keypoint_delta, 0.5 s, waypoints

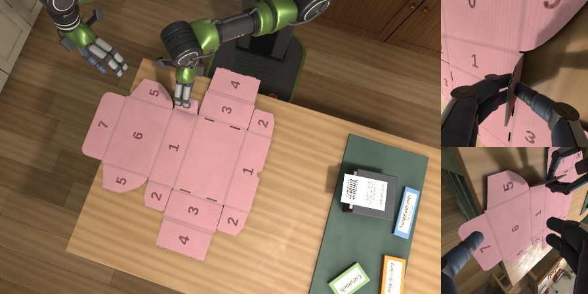R -294 790 367, 46 78 -43, 74 -60 -30, 80, tips 0 -49 146, 12 48 147, -12 48 146. L -104 877 308, -14 86 -50, 24 52 82, 0, tips 0 7 144, 12 -7 145, -12 -8 145. Base. Camera 933, 0 98 19, 100 0 0

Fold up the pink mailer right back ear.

R500500500504497499497503502t500500500i500500500m500500500 L434488464540518548556527543t500481490i500516492m500518491 B500500500
